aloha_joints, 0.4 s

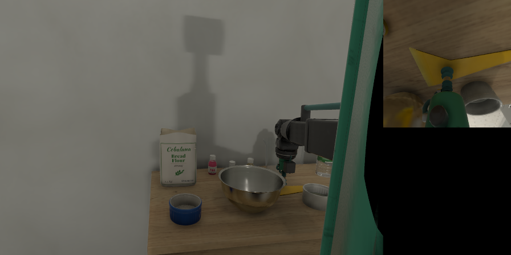R joints -29 82 134 105 0 -82 -9, 670 347 19, 0 -1 -100, 62 -78 0, 0. Torso joints 536. Camera -136 211 373, 82 53 -20, 54 -84 1
[-0.511, 1.426, 0.134, 0.105, -0.004, -1.430, -0.162, 0.00, 0.536]

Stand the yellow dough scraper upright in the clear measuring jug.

[-0.512, 1.412, 0.134, 0.106, -0.004, -1.416, -0.161, 0.00, 0.536]
